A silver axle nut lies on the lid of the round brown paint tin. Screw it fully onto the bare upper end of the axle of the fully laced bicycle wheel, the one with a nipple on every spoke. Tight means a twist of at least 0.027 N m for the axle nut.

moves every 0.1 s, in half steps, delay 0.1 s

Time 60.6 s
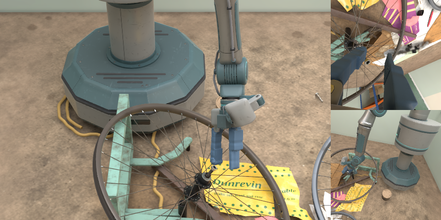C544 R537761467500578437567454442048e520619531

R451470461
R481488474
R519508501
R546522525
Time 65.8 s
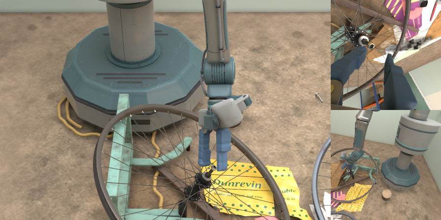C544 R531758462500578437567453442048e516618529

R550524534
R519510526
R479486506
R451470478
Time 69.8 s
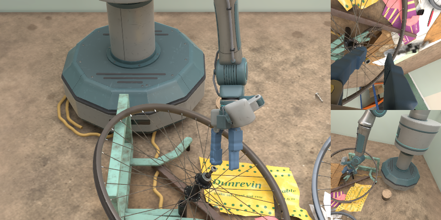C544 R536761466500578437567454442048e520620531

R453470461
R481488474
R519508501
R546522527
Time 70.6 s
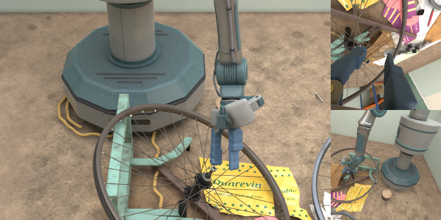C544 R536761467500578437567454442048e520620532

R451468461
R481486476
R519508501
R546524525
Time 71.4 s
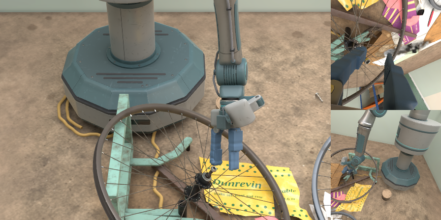C544 R536761466500578437567454442048e520620531

R451468461
R481486476
R519508501
R546524525
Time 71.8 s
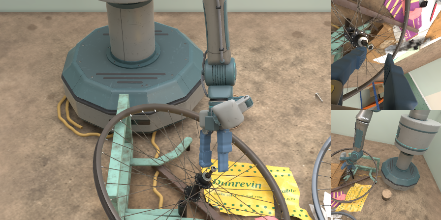C544 R532759462500578438567454442049e516618529

R550526534
R521510524
R481488505
R451472478
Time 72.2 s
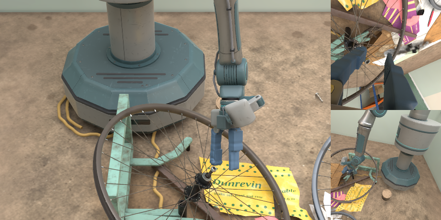C544 R536761466500578437567454442048e520620532

R451468461
R481486474
R521508501
R546524525
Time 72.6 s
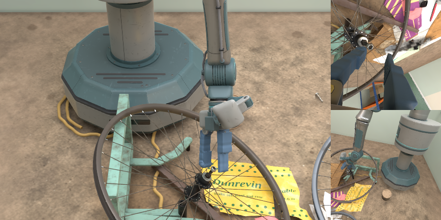C544 R532759462500578438567454442049e516618529

R550526534
R519510526
R479488506
R453470477
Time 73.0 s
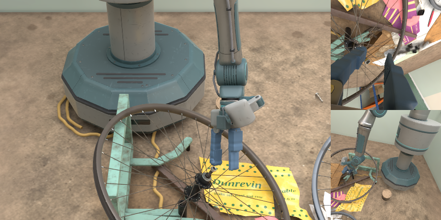C544 R536761466500578437567454442048e520620531

R451468461
R481486474
R519508501
R546524527
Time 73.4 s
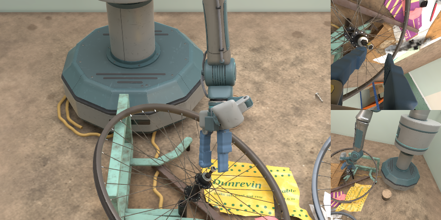C544 R532759462500578438567454442049e516618529

R550526534
R519510524
R479486506
R453470477
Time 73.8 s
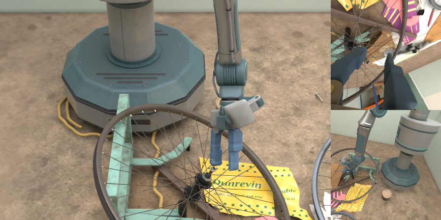C544 R536761466500578437567453442048e520620531

R451470461
R481488474
R519508501
R546522527
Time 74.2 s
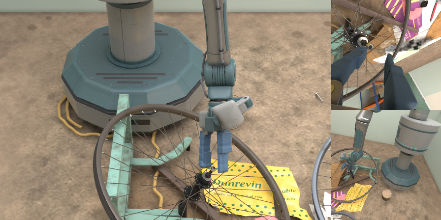C544 R532759462500578438567454442049e516618529

R550524534
R521510524
R479488506
R453470479
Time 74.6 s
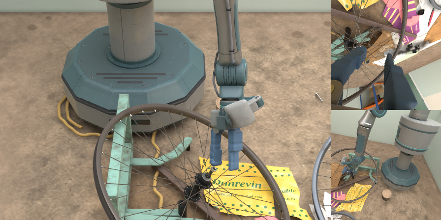C544 R536761466500578437567454442048e520620531

R448468460
R465478468
hold
hold
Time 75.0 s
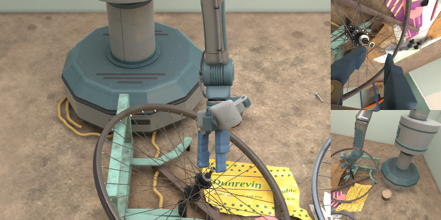C544 R529757461500578437567453442048e514616527

hold
R516506504
R534514510
R548524525
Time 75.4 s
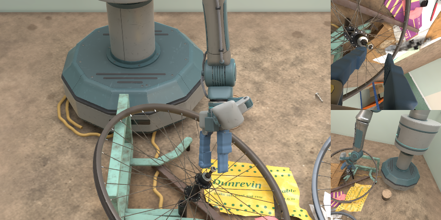C544 R532759462500578438567454442049e516618529

R550526532
R520510522
R480488503
R453470477
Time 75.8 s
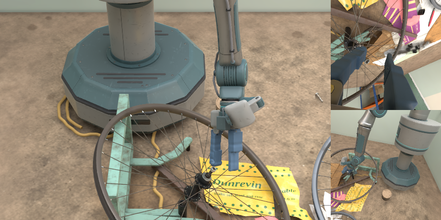C544 R536761466500578437567454442048e519620531

R451470461
R481486474
R519508501
R546522525
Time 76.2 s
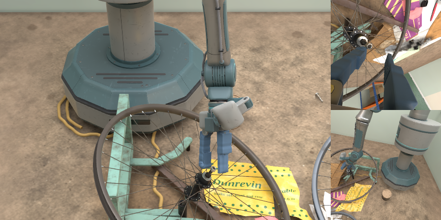C544 R532759461500578438567454442050e516618528

R552526534
R523510523
R483488505
R453472479
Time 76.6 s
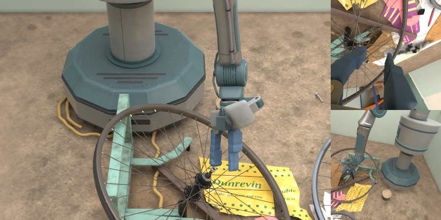C544 R536761466500578437567454442048e519621531

R451470463
R481486474
R519508501
R548522525
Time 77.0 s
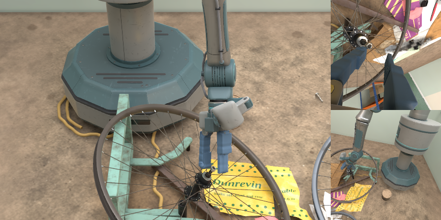C544 R532759461500578438567454442050e516618528

R554528533
R521508524
R481488505
R453472479
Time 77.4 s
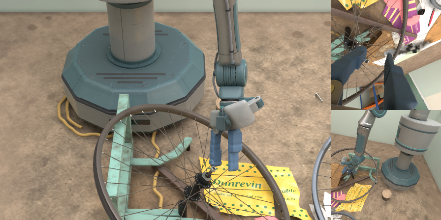C544 R536761466500578437567454442048e519621531

R451470461
R483486473
R521508501
R546522527
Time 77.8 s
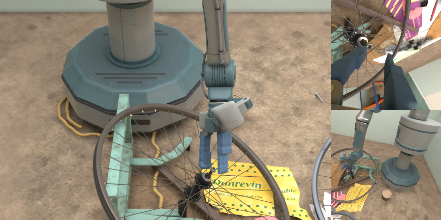C544 R532759462500578438567454442050e516619529

R552526534
R523510523
R481488505
R453470477
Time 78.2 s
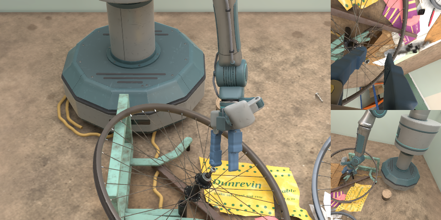C544 R536761466500578437567454442048e519621531

R451470461
R483488473
R519508503
R546522527
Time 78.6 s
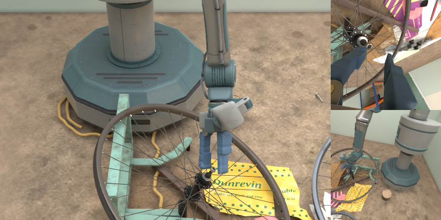C544 R532759462500578438567454442050e516619529

R552526534
R523510523
R481488505
R453472477
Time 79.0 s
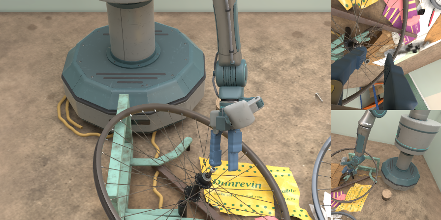C544 R536761466500578437567454442048e519621531

R451470461
R483486473
R521508503
R546524527
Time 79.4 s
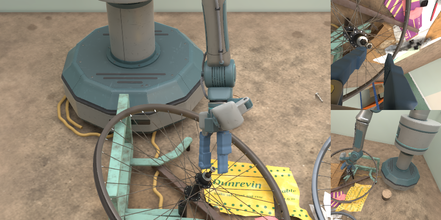C544 R532759461500578438567454442050e516619529

R552526534
R523510523
R481490505
R453472477
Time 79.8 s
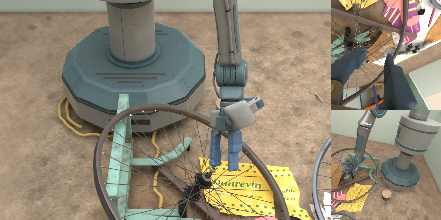C544 R536762466500578437567454442048e519621531

R451470461
R483486473
R519508503
R546522527
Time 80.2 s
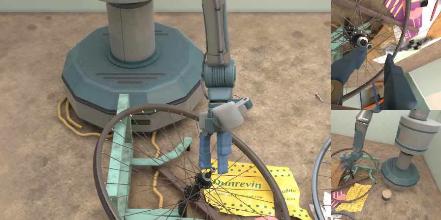C544 R532759461500578438567454442050e516619529

R552526534
R523510523
R481490505
R453470477
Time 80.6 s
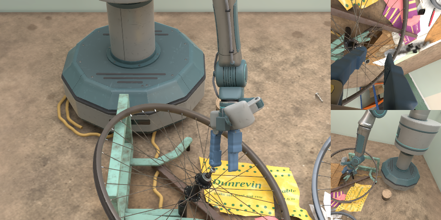C544 R536762466500578437567454442048e519621531

R451470461
R483486473
R519510503
R546522527
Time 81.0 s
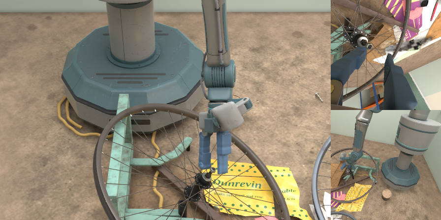C544 R532759461500578438567454442050e516619529

R552526534
R523510523
R481490505
R455470477
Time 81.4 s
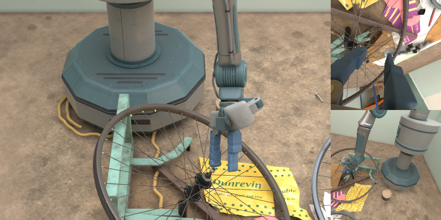C544 R536762466500578437567454442048e519621531

R451470463
R483486475
R519508501
R546524525
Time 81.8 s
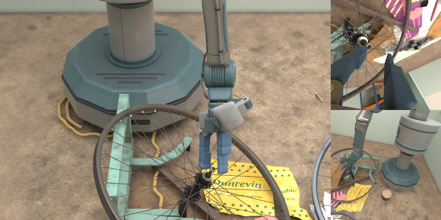C544 R532759461500578438567454442050e516619529

R552528534
R523510523
R483488505
R453472479
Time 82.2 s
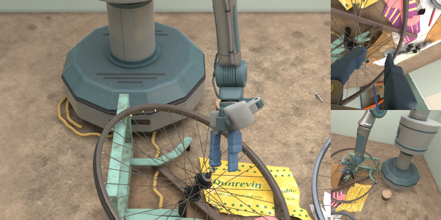C544 R536762466500578437567454442048e519621531

R451470461
R483486473
R519508501
R546524527
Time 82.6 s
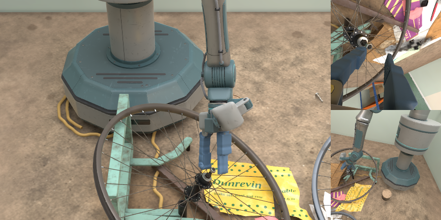C544 R532760461500578438567454442050e516619529

R552526534
R523510523
R481488505
R453470479
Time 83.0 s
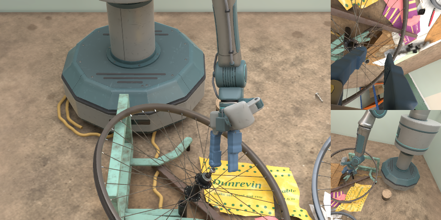C544 R536762466500578437567454442048e519621531

R449468462
R465478468
hold
hold
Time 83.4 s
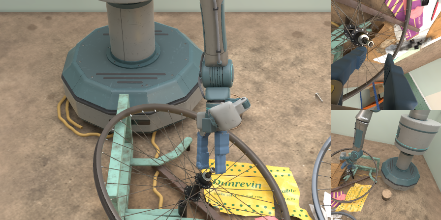C544 R529758460500578437567453442048e514617527

R501496502
R502498501
R516506506
R533516514
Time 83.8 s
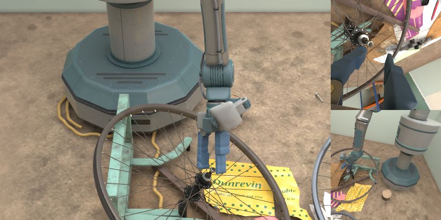C544 R530759460500578437567453442048e515618528

R546524527
R552526534
R523510523
R479488506
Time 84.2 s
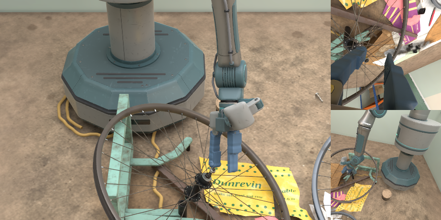C544 R538763466499578438567454442048e520623533

R452468475
R451470461
R481486474
R519508501
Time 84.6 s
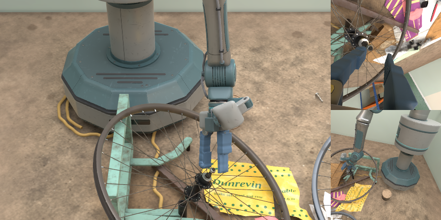C544 R530759461500578437567453442048e515618528

R548522525
R552526534
R521510524
R481488505
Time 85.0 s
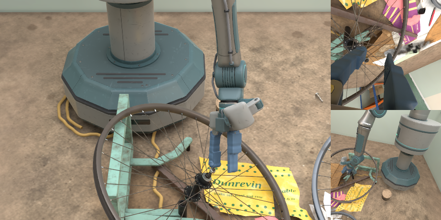C544 R538763466499578438567454442048e520623533

R455470477
R451470461
R481488474
R519510503
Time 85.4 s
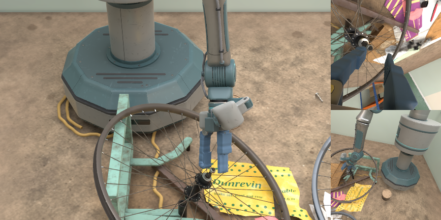C544 R530759460500578437567453442048e514618528

R546522527
R552526534
R522510521
R481488505
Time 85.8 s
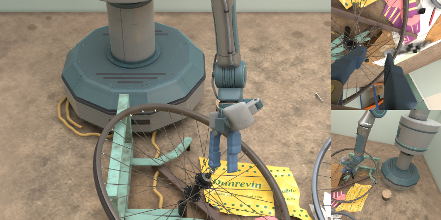C544 R538763466500578437567454442048e520623533

R455470479
R451470463
R481486474
R519508501
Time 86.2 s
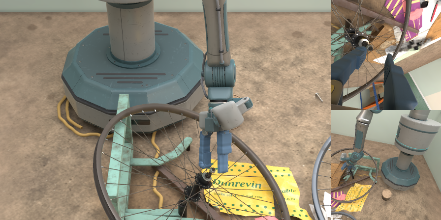C544 R530759461500578437567453442048e514618528

R546524527
R552526534
R523510523
R483488505
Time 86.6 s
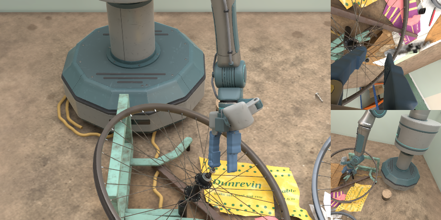C544 R538763466499578438567454442048e520623533

R453470477
R451470461
R481488476
R519508503
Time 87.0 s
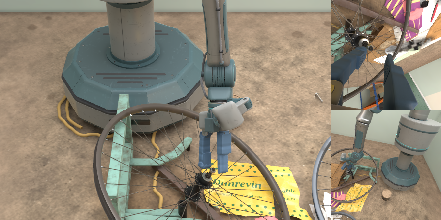C544 R530759461500578437567453442048e514619528

R546522525
R552526532
R523510523
R483490505
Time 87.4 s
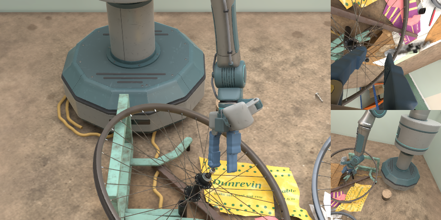C544 R538763466500578438567454442048e520623533

R453470479
R451470461
R481486474
R519508501
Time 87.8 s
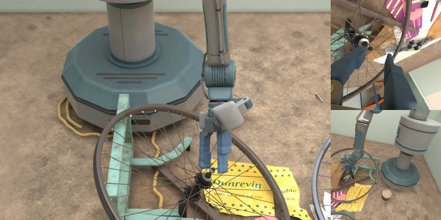C544 R530759460500578437567453442048e514619528

R546524527
R552528534
R523510523
R481488505
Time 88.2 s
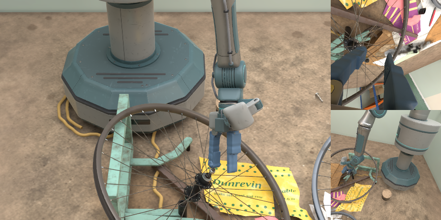C544 R537764466499578438567454442048e520623533

R453470477
R451470461
R483488473
R521508503
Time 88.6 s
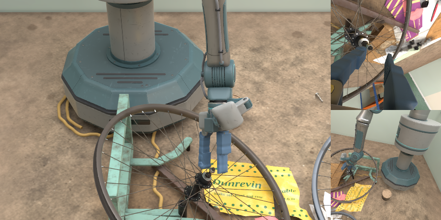C544 R530759460500578437567453442048e514619528

R546524527
R552526532
R521510524
R481486505
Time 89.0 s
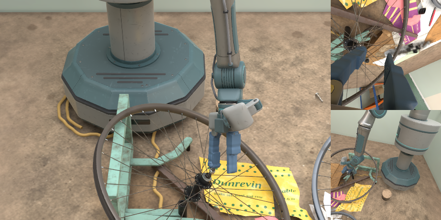C544 R537764466500578437567454442048e520623533

R453470479
R453470463
R483488475
R519508501
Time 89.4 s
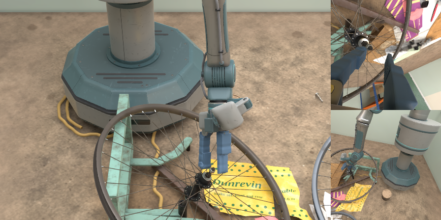C544 R530759460500578437567453442048e514619528

R546524525
R552528534
R523510523
R483490505
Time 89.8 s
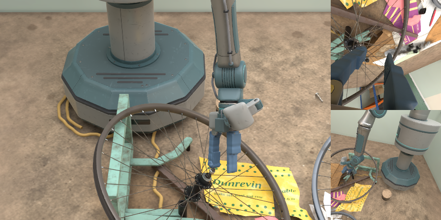C544 R537764466499578438567454442048e520623533

R455470477
R451470461
R481488476
R519508503
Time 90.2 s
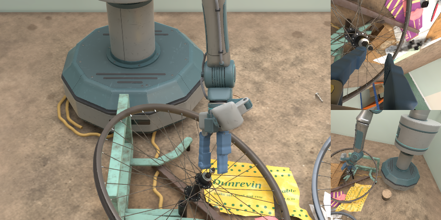C544 R530759460500578437567453442048e514619528

R546524527
R552526532
R522510521
R483488505
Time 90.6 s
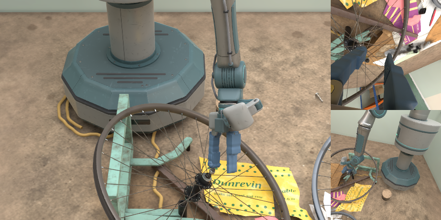C544 R537764466499578438567454442048e520624533

R455472479
R451470461
R481488474
R521508501
